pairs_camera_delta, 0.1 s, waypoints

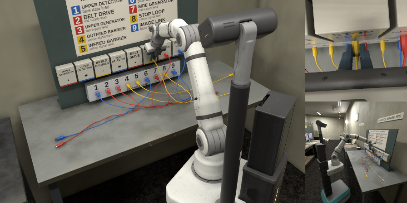R -2 -241 1735, -18 51 84, 89 -28 36, 13. Base. Camera 936, -6 -84 -54

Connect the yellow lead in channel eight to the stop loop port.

position x=-4 y=-4 z=+7 rotation rx=+0.9 ry=-0.4 rz=+0.2 grip=-13 | base forward=+0 left=+0 turn_left=+0.0
